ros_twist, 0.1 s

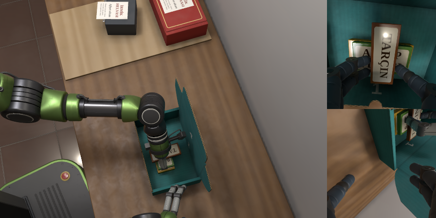R 531 -306 111, 60 37 -71, 27 74 61, 93, tips 0 -55 146, 12 55 147, -12 56 147. L 552 -123 53, 0 0 -100, -21 -98 0, 42, tips 0 32 145, 12 -27 146, -12 -26 146. Base. Camera 433 -381 1208, 16 31 -94, 89 -46 0

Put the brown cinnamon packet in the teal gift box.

right_twist: {linear: {x: 0.000, y: 0.000, z: 0.000}, angular: {x: 0.00, y: 0.00, z: 0.00}}
right_gripper: {position: 0.073}
right_thumb: {thumb_x: 0.000, thumb_y: 0.039, thumb_z: 0.000}
right_index: {index_x: 0.000, index_y: -0.035, index_z: -0.001}
right_middle: {middle_x: 0.000, middle_y: -0.032, middle_z: -0.001}
left_twist: {linear: {x: 0.000, y: 0.000, z: 0.000}, angular: {x: 0.00, y: 0.00, z: 0.00}}
left_gripper: {position: 0.059}
left_thumb: {thumb_x: 0.000, thumb_y: 0.020, thumb_z: 0.000}
left_index: {index_x: 0.000, index_y: -0.023, index_z: 0.000}
left_middle: {middle_x: 0.000, middle_y: -0.013, middle_z: 0.000}
cmd_vel: {linear: {x: 0.000, y: 0.000}, angular: {z: 0.00}}
